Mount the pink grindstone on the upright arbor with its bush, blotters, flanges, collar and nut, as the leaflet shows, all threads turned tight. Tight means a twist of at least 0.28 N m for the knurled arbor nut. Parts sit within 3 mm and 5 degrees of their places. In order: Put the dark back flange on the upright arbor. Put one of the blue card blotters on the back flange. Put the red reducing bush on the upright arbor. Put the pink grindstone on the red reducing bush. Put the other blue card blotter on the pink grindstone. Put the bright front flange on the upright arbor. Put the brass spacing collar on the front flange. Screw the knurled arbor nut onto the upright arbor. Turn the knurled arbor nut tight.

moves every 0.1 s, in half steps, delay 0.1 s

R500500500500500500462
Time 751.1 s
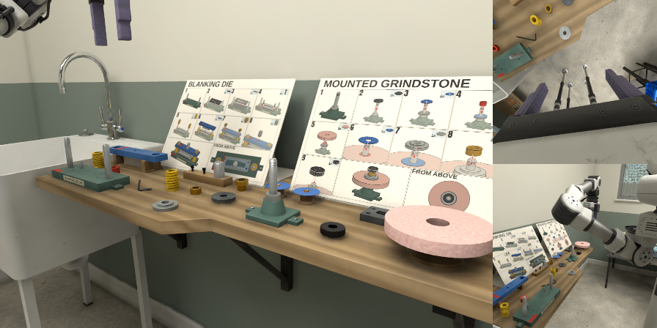C513 R446483422499600500562500421110e379455474

R504500503500498500500
R510500507500494500500
R525520515500488500500
R541554527500480500500
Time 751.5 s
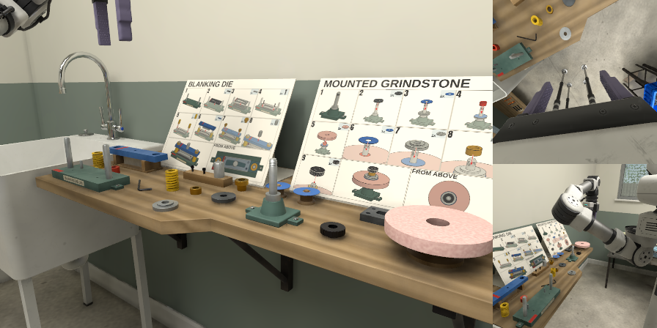C513 R447484423499600500564500423083e379454474

R552582535500476500500
R554592536500474500500
R556592536501474497500
R556590536501472497500
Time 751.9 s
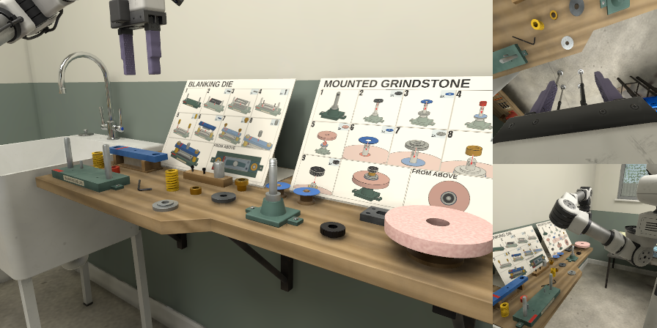C513 R457500429499600499576501435072e382459476

R556590536499472498500e523526507
R555590538499472498500
R555590538501474497500
R554590536502474499500
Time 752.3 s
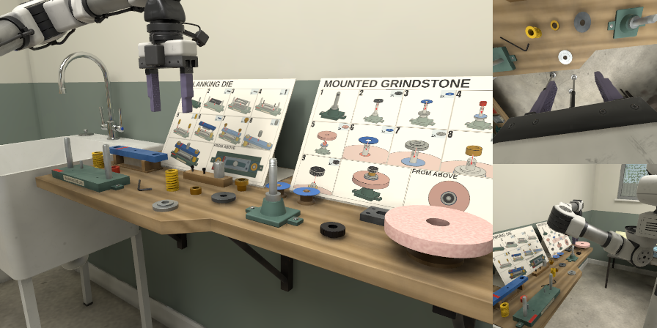C513 R468518436499600499587500450072e387465478

R556592536500474500500
R556590536499472498500
R557590537501472497500
R554590536501474497500
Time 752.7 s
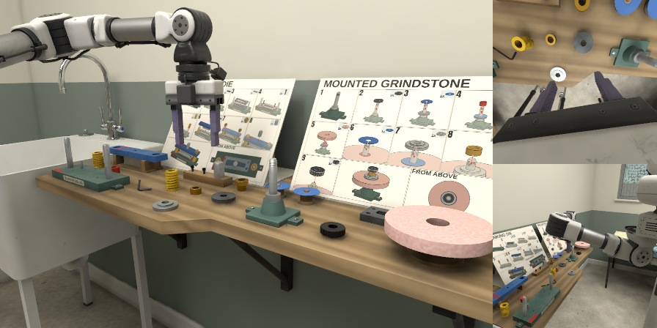C513 R478534442499600499593501464072e395472479

R552592535501474497500
R548592533499476498500
R537580523500482500500
R521564512
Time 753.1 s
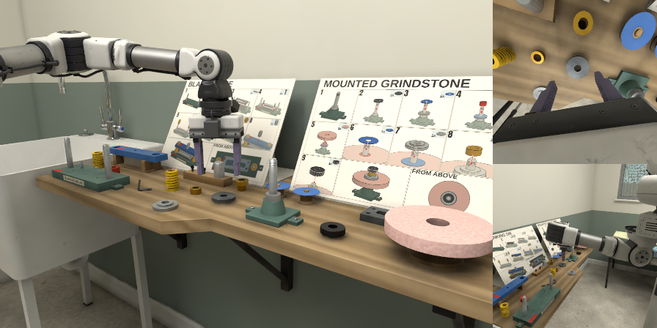C513 R489555450499600499599501483072e402482479

R509540505501496497500
R501520502
hold
hold
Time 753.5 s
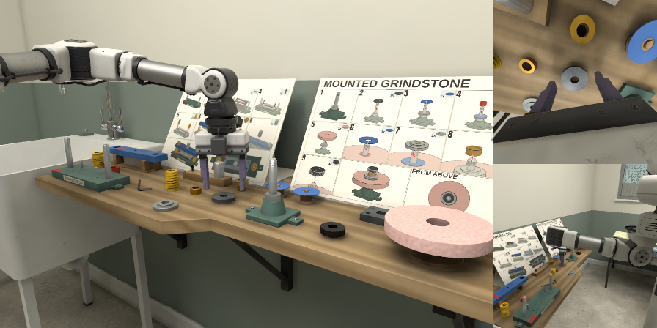C513 R490562451500600500599500486072e405487478

R500500500
R498512496
R497524493
R497528493
R498522496
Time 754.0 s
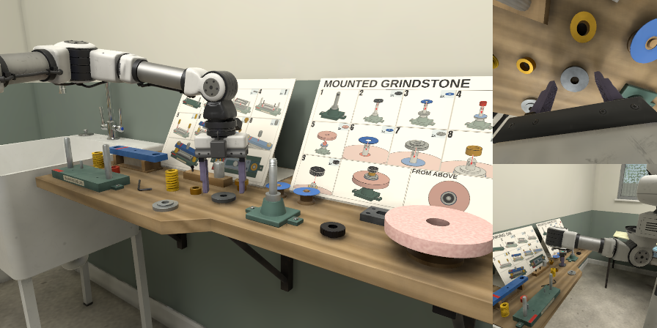C513 R490564450500600500599500486072e405488478

R500514500
hold
hold
R500498500500500500476
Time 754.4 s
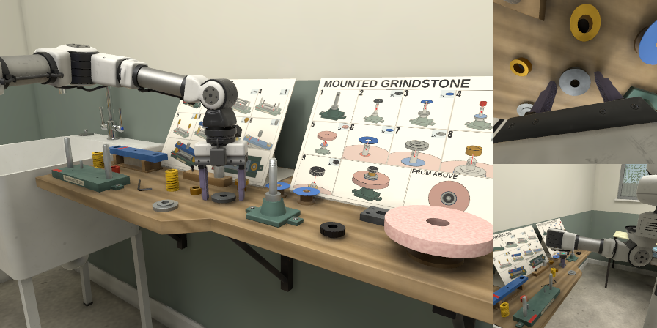C513 R490567450500600500599500486072e405490479

hold
hold
hold
hold
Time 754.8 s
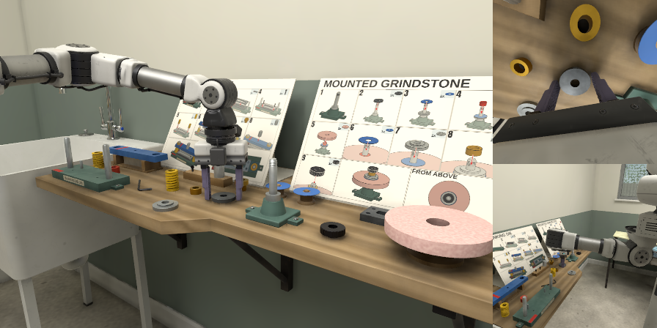C513 R490567450500600500599500486055e405489479

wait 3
R501474497500500500490
R504444494
R517414483
R528404469
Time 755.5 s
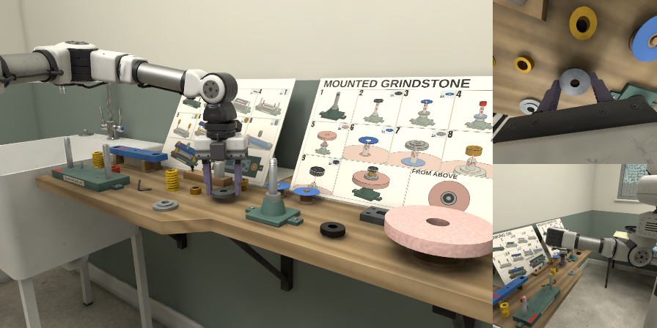C513 R490562449500600500599500486055e405487478

R544404453
R555412443
R562420438
R564426435
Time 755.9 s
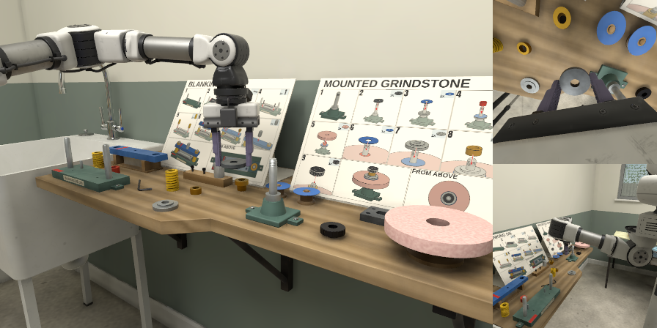C513 R498544441500600500599500486055e413478473

R568444429
R570468428
R557496443
R535512466
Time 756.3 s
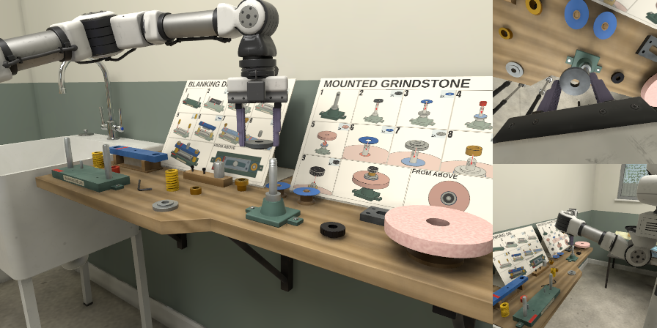C513 R512533428500600500599500486055e428474462

R514514487
hold
hold
hold
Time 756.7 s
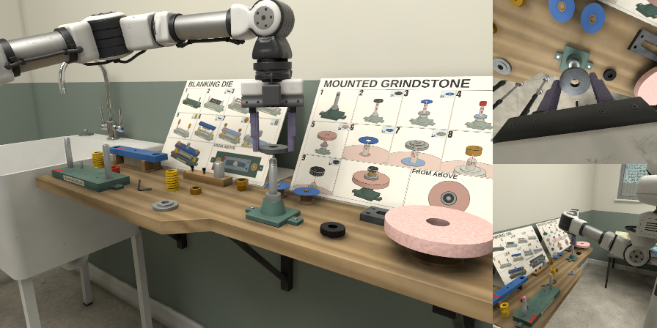C513 R516535423500600500599500486055e432476458

R498510501
R496520502
R498526501
R500528500
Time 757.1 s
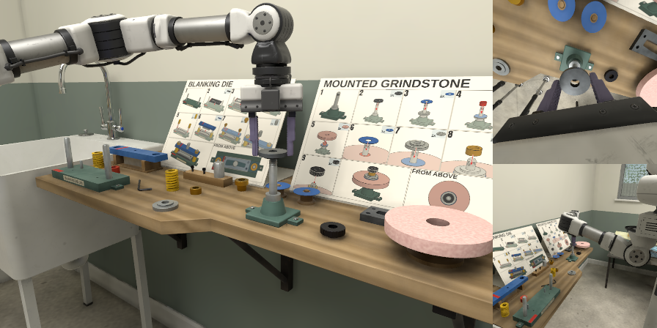C513 R516537423500600500599500486055e432476459

R500540500
R500554500
R500562500
R500560500
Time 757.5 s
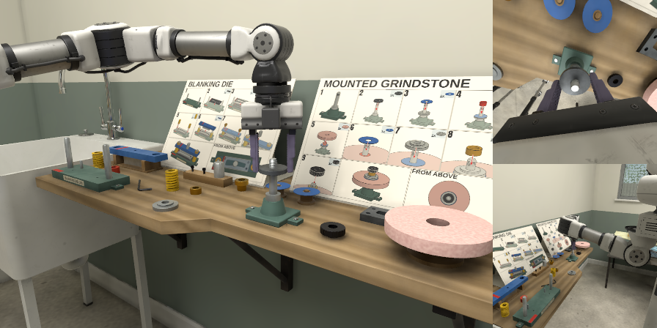C513 R516546423500600500599500486055e433480459

R500546500
R500530500
R500514500
hold
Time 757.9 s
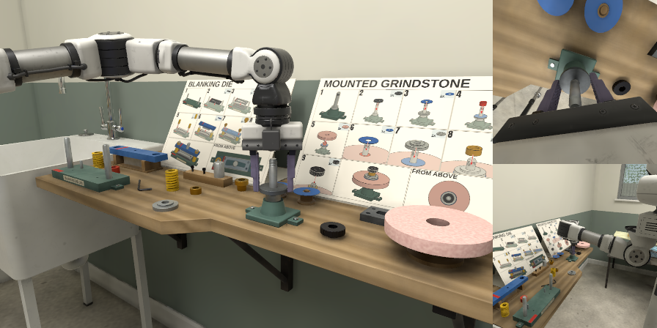C513 R516555423500600500599500486055e433485460

hold
R500502500500500500519
hold
hold
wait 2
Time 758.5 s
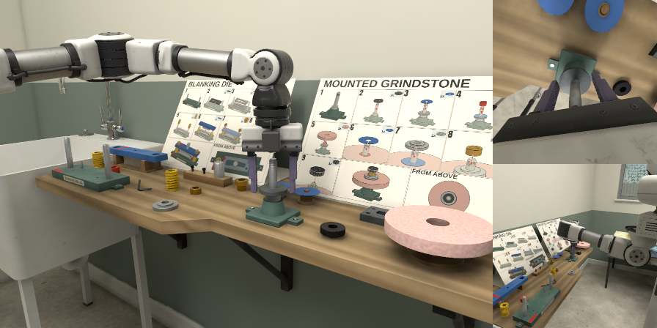C513 R516555423500600500599500486070e433485460

hold
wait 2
R502482504
R509466509500498500500
R526462528500494500500
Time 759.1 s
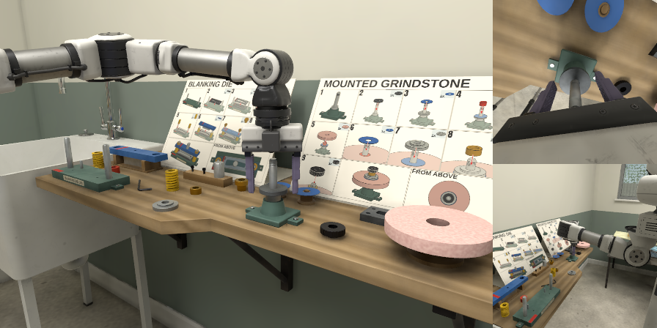C513 R516554423500600500599500486074e433485460

R545476545498490501500
R559496561500486500500
R564514567500484500500
R564526567500484500500
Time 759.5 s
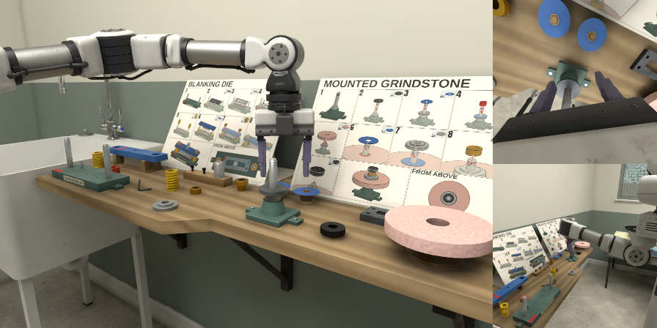C513 R524549431500600500600500492074e437485456

R559532561500484500500
R542534542
R524532524501494497500
R510520511
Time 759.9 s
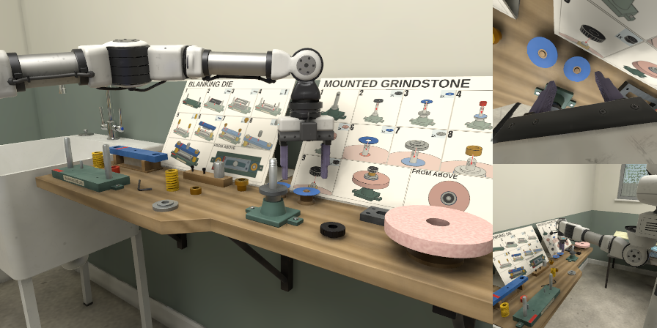C513 R535555443499600499600501502074e445491447

hold
R500502500
hold
hold
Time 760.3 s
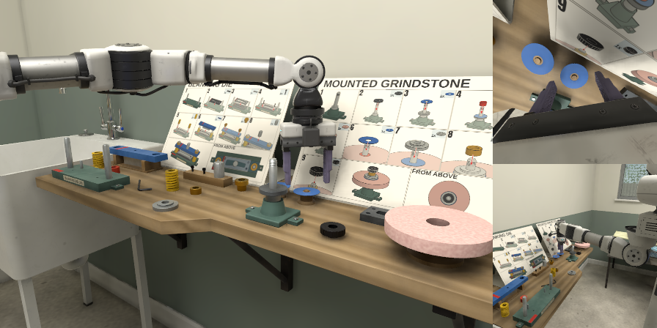C513 R536557444500600500600500503074e445492447

R499512498
R499524498
R499528498
R500522500
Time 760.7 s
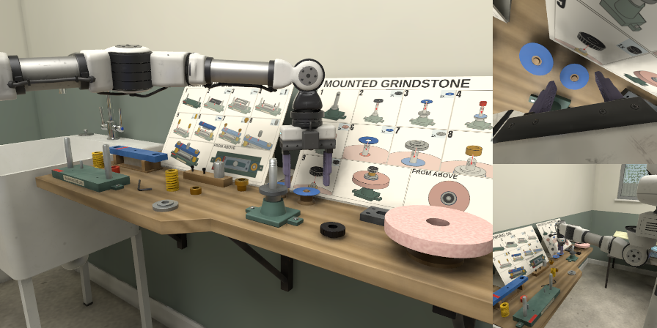C513 R536560444500600500600500503074e445493447

R499512498
hold
R500500500
R501500502500500500481
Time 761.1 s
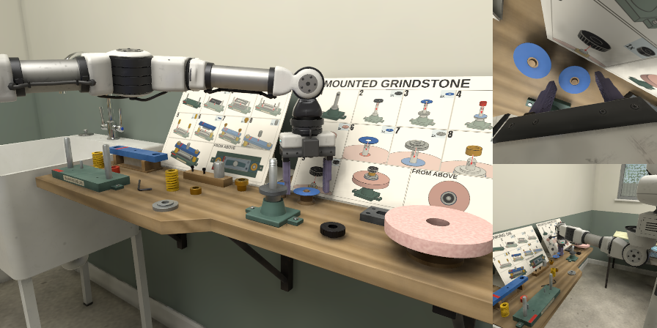C513 R536563444500600500600500503074e445495447

hold
hold
hold
hold
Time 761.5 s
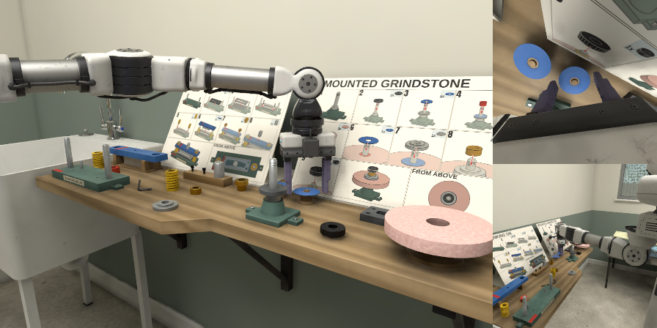C513 R536563444500600500600500503061e446495447

hold
hold
R500500500500500500497
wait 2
R496474497500500500495
R492444493500502500500
R480416481500506500500
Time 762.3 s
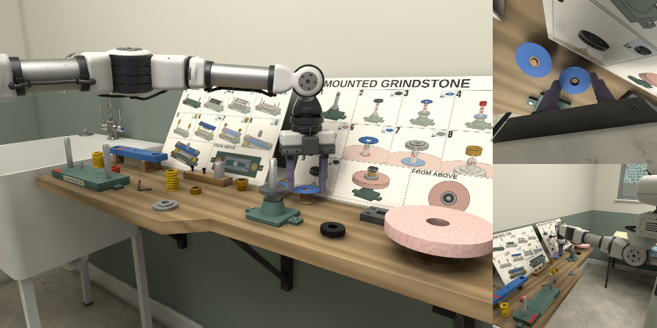C513 R536560444500600500600500503056e445494447

R463408464500510500500
R452404454501514502500
R446410446501516502500
R437434435499516503500
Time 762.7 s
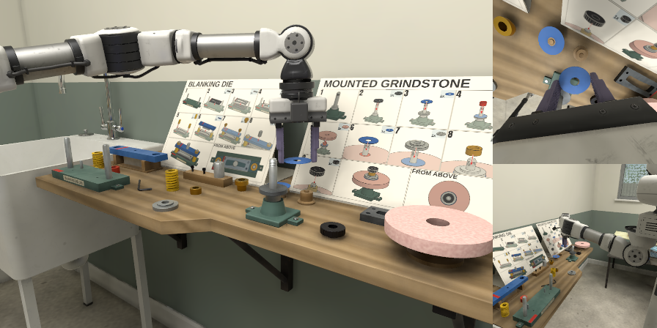C513 R528541437500600500600500496056e440483453

R431462428498516501500
R445494444498512501500
R466514465
R486518484499502503500
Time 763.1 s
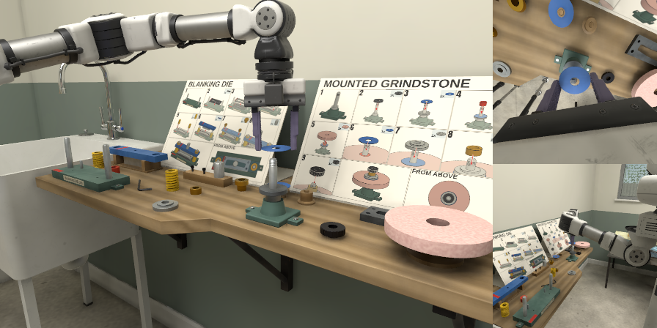C513 R518534425501600500599499487056e432476458

R495510494
hold
hold
hold
R502506499
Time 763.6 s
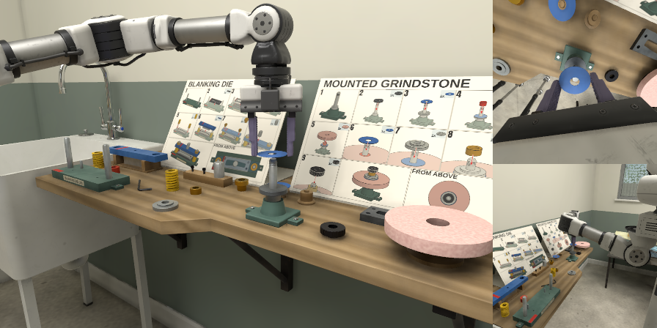C513 R516537423500600500599500486056e432477459

R502512499
R502514499
R500512500
R500510500
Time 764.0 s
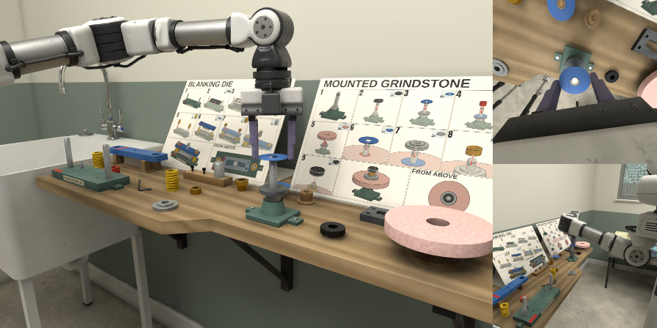C513 R516539423500600500599500486056e432478459

R500514500
R500528500
R500544500
R500554500
